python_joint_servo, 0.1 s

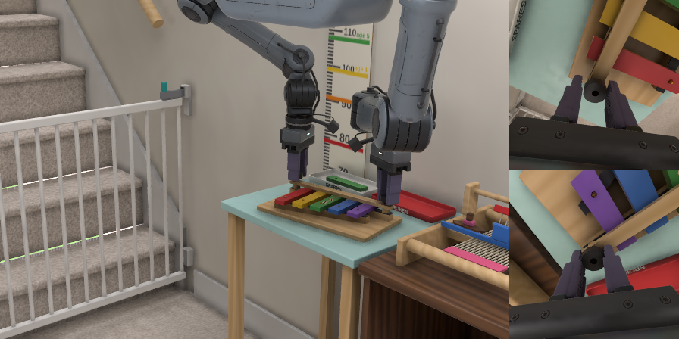R joints 5 -9 -50 78 56 -87 13, 343 41 70, 0 -1 -100, 31 95 -1, 28. L joints 40 58 -85 105 -56 -33 -125, 307 300 70, 0 1 -100, -94 -34 0, 33. Torso joints 588. Base. Camera -933 -908 622, 64 71 -30, 74 -67 1
right.servo_j([0.084, -0.160, -0.875, 1.361, 0.981, -1.517, 0.221])
right.gripper.move(0.028)
left.servo_j([0.690, 1.012, -1.476, 1.826, -0.982, -0.581, -2.181])
left.gripper.move(0.033)
torso.move(0.588)
base.move(0.000, 0.000, 0.000)

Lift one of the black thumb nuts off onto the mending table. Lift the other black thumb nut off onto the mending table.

right.servo_j([0.082, -0.161, -0.872, 1.362, 0.979, -1.515, 0.220])
right.gripper.move(0.000)
left.gripper.move(0.000)
